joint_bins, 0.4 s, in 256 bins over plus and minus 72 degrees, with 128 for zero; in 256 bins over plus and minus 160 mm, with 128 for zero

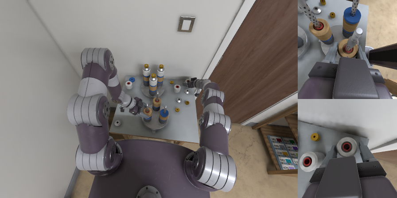R joints 13 95 -2 38 -113 -29 86, 733 -248 32, 63 30 -71, 43 -90 0, 71. L joints 5 38 26 114 -96 -45 1, 362 59 135, 1 -71 -71, -100 0 -1, 58. Torso joints 795. Base. Camera 14 8 837, 54 6 -84, 12 -99 0

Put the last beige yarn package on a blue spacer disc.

128 128 128 128 128 128 128 192 128 131 129 125 130 128 125 142 128 128 128 128
